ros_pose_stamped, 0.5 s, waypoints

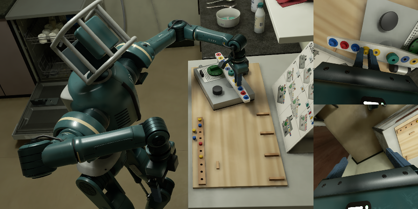R 379 -294 338, 0 0 -100, 0 100 0, 110. L 430 454 126, 2 1 -100, -58 81 -1, 13. Base. Camera 709 -885 1236, -35 66 -66, 92 36 -13
right_pose: {position: {x: 0.3793, y: -0.2943, z: 0.3383}, orientation: {x: 0.000, y: 1.000, z: 0.001, w: 0.001}}
right_gripper: {position: 0.1100}
left_pose: {position: {x: 0.4303, y: 0.4538, z: 0.1261}, orientation: {x: -0.305, y: 0.952, z: 0.000, w: 0.010}}
left_gripper: {position: 0.0134}
base: {forward: 0.0000, left: 0.0000, turn_left: 0.000}

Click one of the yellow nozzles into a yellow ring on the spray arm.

right_pose: {position: {x: 0.3817, y: -0.2921, z: 0.3384}, orientation: {x: 0.000, y: 1.000, z: 0.000, w: 0.000}}
left_pose: {position: {x: 0.4295, y: 0.4543, z: 0.1049}, orientation: {x: -0.304, y: 0.953, z: 0.001, w: 0.001}}
left_gripper: {position: 0.0004}
base: {forward: 0.0000, left: 0.0001, turn_left: 0.000}
